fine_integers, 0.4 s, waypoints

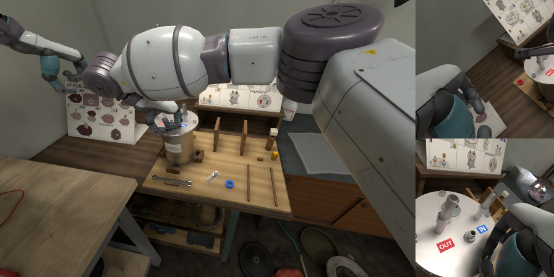R 649 244 228, 1 0 -100, 53 -85 0, 0, tips 23 42 133, 28 70 136, 9 56 87. L 629 510 372, 0 1 -100, -98 20 0, 11, tips 24 -36 133, 26 -80 135, 9 -54 93. Base. Head 11 40. Camera 227 16 577, 76 14 -64, 19 -98 0
64889,24423,22805,30181,8660,105,0,2329,4244,13344,2783,6962,13579,877,5603,8706,62906,51044,37212,-19857,24291,59,1089,2420,-3592,13307,2592,-8004,13525,891,-5438,9275,0,0,0,1889,6937

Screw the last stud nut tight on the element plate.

64914,24433,22682,30179,8647,92,750,2440,3755,13347,2787,7473,13560,879,5603,8630,62956,50981,37209,-19860,24294,64,1064,2410,-3614,13304,2577,-7974,13502,892,-5441,9288,0,7,7,1880,6937
